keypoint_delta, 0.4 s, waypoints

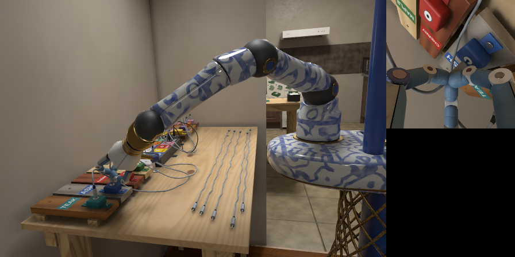R -266 300 757, -60 65 46, -26 39 -88, 1, tips 0 -9 133, 5 3 130, -8 6 133. Base. Camera 395, -1 23 97, 100 6 0

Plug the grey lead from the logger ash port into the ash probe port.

R501515500499501496501498504t500513490i490493490m517489485 B500500500
